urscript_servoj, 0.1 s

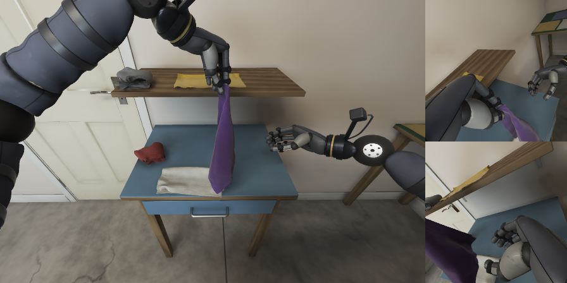R joints 50 73 -48 114 111 -29 45, 527 -183 1017, -1 93 -38, 100 0 -1, 32, tips 15 23 124, 21 70 126, 4 71 125, -12 71 121, -27 73 109. L joints 106 25 -66 90 91 -76 38, 528 -26 1191, -3 -28 -96, -80 58 -15, 0, tips 14 -38 125, 21 -51 126, 4 -48 126, -13 -47 122, -27 -49 109. Torso joints 605. Base. Head 0 38. Camera 137 0 1329, 79 0 -62, 0 -100 0
servoj([0.8712, 1.2735, -0.8456, 1.9910, 1.9437, -0.4998, 0.7840]) # right
rq_move(170) # right
set_thumb([0.015, 0.023, 0.124]) # right
set_index([0.021, 0.070, 0.126]) # right
set_middle([0.004, 0.071, 0.125]) # right
set_ring([-0.012, 0.071, 0.121]) # right
set_little([-0.027, 0.073, 0.109]) # right
servoj([1.8520, 0.4386, -1.1459, 1.5764, 1.5826, -1.3197, 0.6672]) # left
rq_move(255) # left
set_thumb([0.014, -0.038, 0.125]) # left
set_index([0.021, -0.051, 0.126]) # left
set_middle([0.004, -0.048, 0.126]) # left
set_ring([-0.013, -0.047, 0.122]) # left
set_little([-0.027, -0.049, 0.109]) # left
set_torso([0.605])
set_base([0.000, 0.000, 0.0000])
set_head([-0.0015, 0.6641])

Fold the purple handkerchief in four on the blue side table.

servoj([0.8702, 1.2730, -0.8458, 1.9903, 1.9444, -0.4995, 0.7825]) # right
rq_move(168) # right
set_index([0.021, 0.071, 0.126]) # right
servoj([1.8169, 0.4238, -1.1070, 1.5082, 1.6783, -1.3224, 0.4482]) # left
set_thumb([0.016, -0.054, 0.120]) # left
set_index([0.020, -0.041, 0.122]) # left
set_middle([0.004, -0.044, 0.124]) # left
set_little([-0.027, -0.050, 0.109]) # left
set_base([0.000, 0.000, 0.0003])
set_head([-0.0004, 0.6627])
